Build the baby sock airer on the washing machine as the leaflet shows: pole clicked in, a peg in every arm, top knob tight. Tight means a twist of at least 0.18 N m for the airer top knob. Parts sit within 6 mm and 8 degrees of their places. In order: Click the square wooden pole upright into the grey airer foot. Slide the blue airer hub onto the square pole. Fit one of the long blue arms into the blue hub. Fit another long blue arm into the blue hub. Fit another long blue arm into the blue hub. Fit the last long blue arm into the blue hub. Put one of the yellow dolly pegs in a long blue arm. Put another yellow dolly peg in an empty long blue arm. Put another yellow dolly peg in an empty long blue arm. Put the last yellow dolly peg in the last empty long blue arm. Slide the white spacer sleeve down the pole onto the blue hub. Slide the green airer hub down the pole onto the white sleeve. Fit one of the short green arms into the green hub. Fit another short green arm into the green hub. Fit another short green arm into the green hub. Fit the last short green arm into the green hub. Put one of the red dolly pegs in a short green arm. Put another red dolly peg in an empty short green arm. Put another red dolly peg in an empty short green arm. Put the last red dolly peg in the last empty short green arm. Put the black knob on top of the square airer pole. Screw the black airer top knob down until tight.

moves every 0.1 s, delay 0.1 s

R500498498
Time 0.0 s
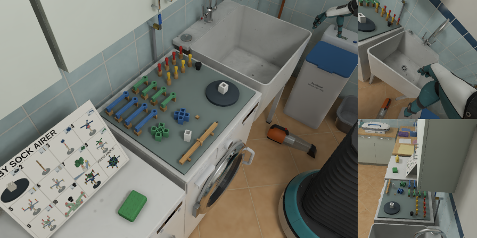C552 R672708545500600500419500559096t515488623i521606624m504606625r487607622l472604602e760627501

hold
Ri501500500r500489501l500498501
R500498499i502500500m501500500r500458494l502476507
Rm502500500r502437467l506446496
Rm502500500r503451448l507440468
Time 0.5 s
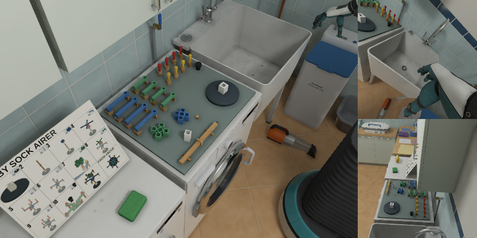C552 R672708545500600500419500559096t515488623i523605624m505606625r487574619l473587608e760627501

Ri501500500l505464455
Rl501491466
Rl500501485
Rr500501495
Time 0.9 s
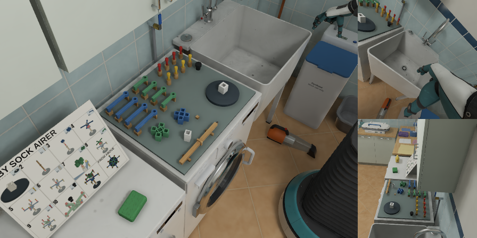C552 R672708545500600500419500559096t515488623i524605624m506606625r490539571l479538563e760627501

Rl500500497 B500501500
B501505500
B502510500
B503516500
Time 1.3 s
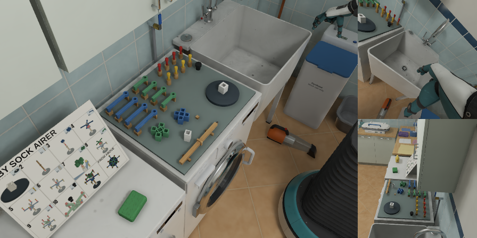C552 R671708544500600499419500559096t515488623i524605624m506606625r490540566l478539559e760627500

B504521499
B505526499
B506531499
B507536499
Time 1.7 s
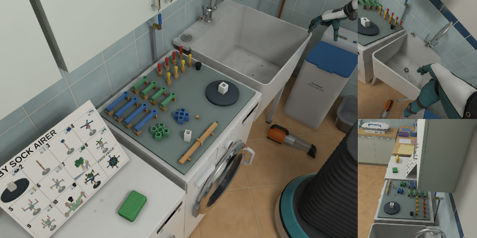C552 R664708537500600500419500559096t515488623i524605624m506606625r490540566l478539559e753627494

B507540499
B508544500
B509548500
B510552499
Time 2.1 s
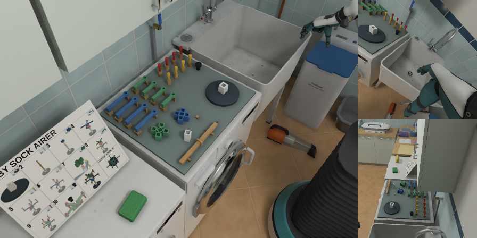C552 R651708524500600500419500559096t515488623i524605624m506606625r490540566l478539559e740627482

B510556498
B511560498
B512562499
B512564499
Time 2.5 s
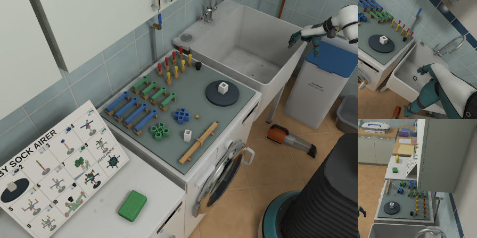C552 R633708507500600500420500559096t515488623i524605624m506606625r490540566l478539559e723627465

B512567499
B513568499
B513570498
B513572498
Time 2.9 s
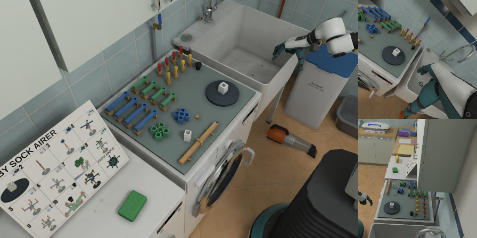C552 R611708487500600500420500560096t515488623i524605624m506606625r490540566l478539559e702627445

B514573498
B514572499
B514573499
B513572498
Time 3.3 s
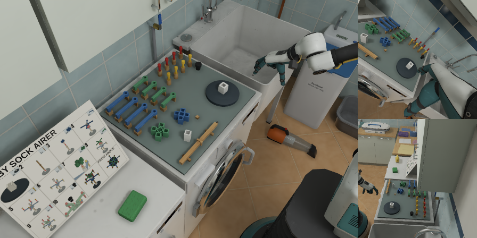C552 R588708465500600500420500560096t515488623i524605624m506606625r490540566l478539559e678627423

B513571498
B513570499
B513569499
B513567498
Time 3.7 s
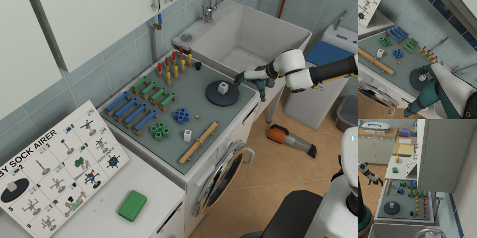C552 R565708444500600500420500560096t515488623i524605624m506606625r490540566l478539559e656627401

B512565498
B511562499
B511560499
B511557499
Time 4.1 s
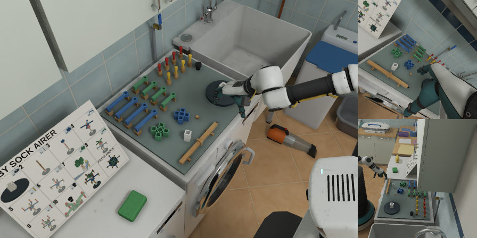C552 R544708425500600500421500561096t515488623i524605624m506606625r490540566l478539559e634627381

B510554499
B509550499
B509546499
B508541499
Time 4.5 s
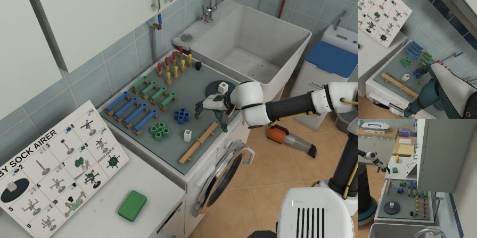C552 R527708409500600500421500561096t515488623i524605624m506606625r490540566l478539559e617627365

B507537499
B506533499
B505527499
B504522500
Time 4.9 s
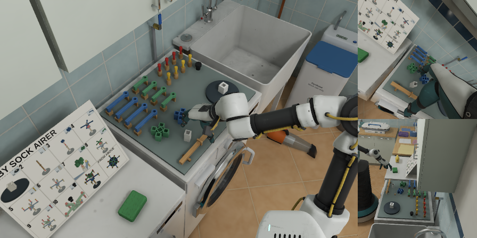C552 R516708399500600500421500561096t515488623i524605624m506606625r490540566l478539559e604627354

B503518500
B502513500
B502507500
hold
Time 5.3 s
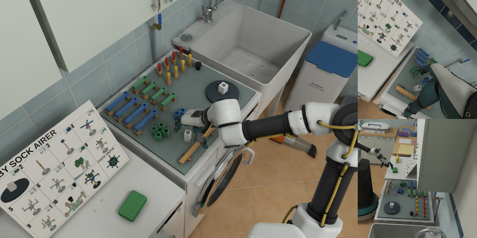C552 R510708394500600500421500561096t515488623i524605624m506606625r490540566l478539559e598627348

hold
hold
hold
hold
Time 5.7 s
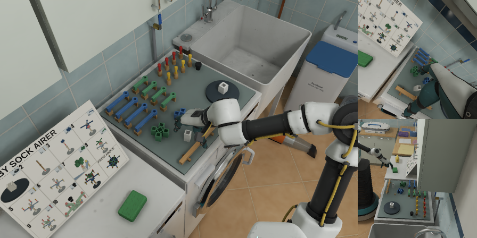C552 R510708395500600499421500561096t515488623i524605624m506606625r490540566l478539559e598627348

hold
hold
hold
B500499500
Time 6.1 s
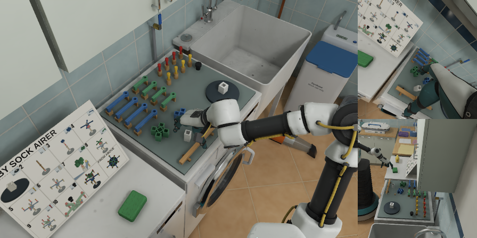C552 R510708394500600500421500561096t515488623i524605624m506606625r490540566l478539559e597627348

B499492499
B499484498
B499482498
B499489499
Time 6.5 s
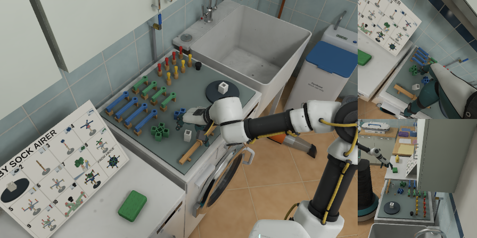C552 R513708397500600500421500562096t515488623i524605624m506606625r490540566l478539559e600627350

hold
hold
hold
hold
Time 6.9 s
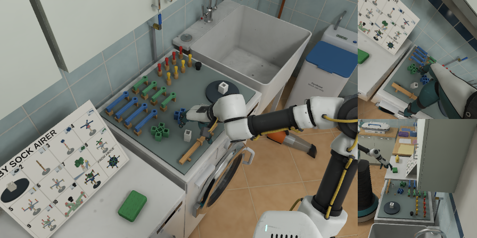C552 R515708398500600500421500562096t515488623i524605624m506606625r490540566l478539559e601626351

hold
hold
hold
hold
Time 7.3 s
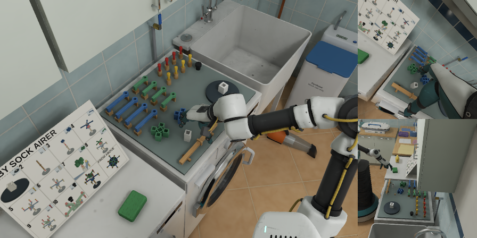C552 R515708399500600499421500562096t515488623i524605624m506606625r490540566l478539559e602627352

hold
hold
R502506507498500500500t500502501i500497501m500498500
R505515517497500501500t500512501i500485501m500488500
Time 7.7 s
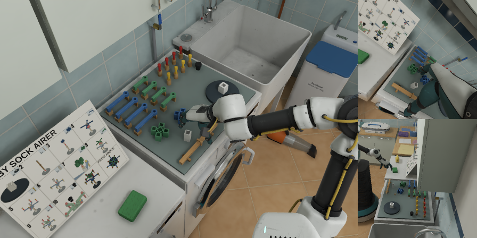C552 R515708399500600500421500562096t515488623i524605624m506606625r490540566l478539559e602627352

R508526526495500502500t500511501m500488500
R511533532495499503500t500513501i500490500m500488500
R513537534495500503500t500512500i500490500m500488500
R514539533496500504500t500512500i500489500m500488500
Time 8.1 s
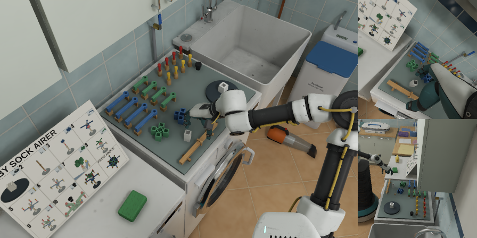C552 R518720410497600492421502561073t515502625i524589626m506592625r490540566l478539559e608640366

R515538530497501504500t500511500i500490500m500488500
R515537526497501504500t500510500i500489500m500488500
R512529519498501504500t500510500i500495500m500493500
R508521511499500503500t500507500i500495500m500495500
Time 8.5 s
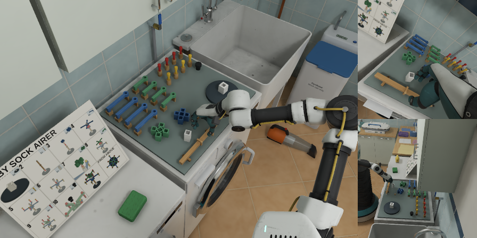C552 R524736422492599487421502562044t515517625i524575626m506576625r490540566l478539559e615659377

R504510504500500502500t500503500m500497500
R502502500t500501499i500497499
Rt501510498i500494499m500494499r500501498l501501499
Rt500501500i500499500m500499500r500501500l501500500
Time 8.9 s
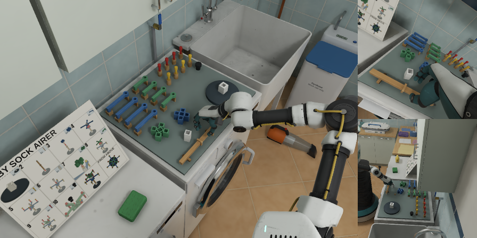C552 R525740425489598486421500562035t515522624i524571625m506572625r490540566l478539559e617666379

Ri500501500r500500501
Rl500500501
hold
R500497497i500501500
hold
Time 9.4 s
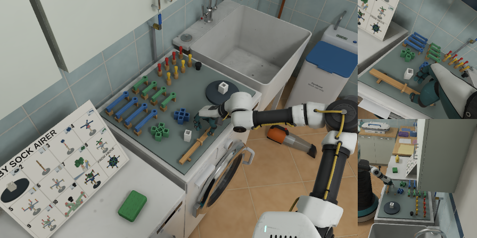C552 R525740425489598486421500562033t515523624i524571625m506571625r490540566l479539560e617666379

hold
hold
R500507499
R500517499
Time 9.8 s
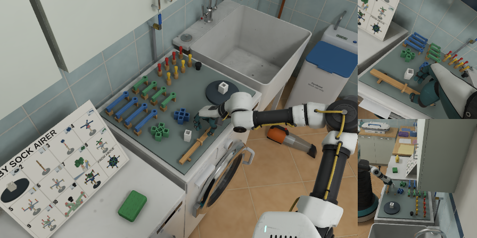C552 R525740424489598486421500562034t515523624i524571625m506571625r490540566l479539560e618666379

R500523499500500499500
R500522499
R500519499
R500515498
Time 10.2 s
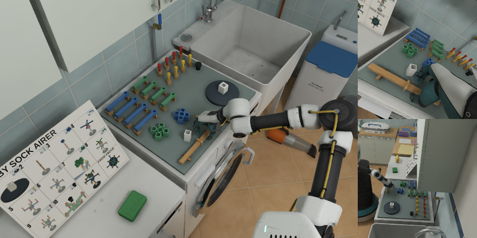C552 R525749425490599486421501562034t515523624i524571625m506571625r490540566l479539560e615668381

R500507498
hold
R500499498
hold
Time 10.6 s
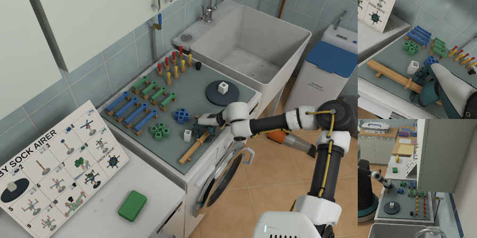C552 R525753425490599486421501562034t515523624i524571625m506571625r490540566l479539560e615670382

hold
Rt500505500i500496500m500495500
hold
Rt500505500i500496500m500495500
Rt500505500i500496500m500495500
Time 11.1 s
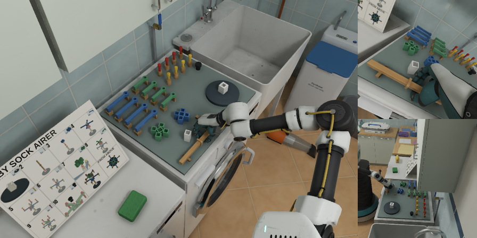C552 R525753425490599486421501562027t515526624i524568625m506567625r490540566l479539560e615670382

Rt500504500i500496500m500495500
Rt500504500i500496500m500495500
Rt500504500i500496500m500495500
Rt500504500i500496500m500500499
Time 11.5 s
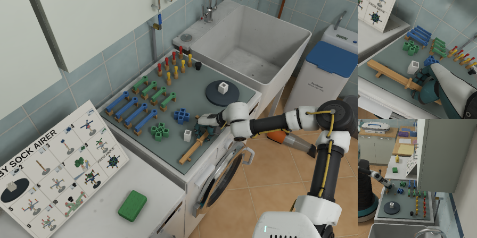C552 R525753425490599486421501562017t515531624i524564625m506561626r490540566l479539560e615670382

Rt500500499i500496500
Rt500499499i500498500m500500499
Rt500506498m500496499r500500499l500500499
Rt501511498i499498499m500494499r500500497l500500498
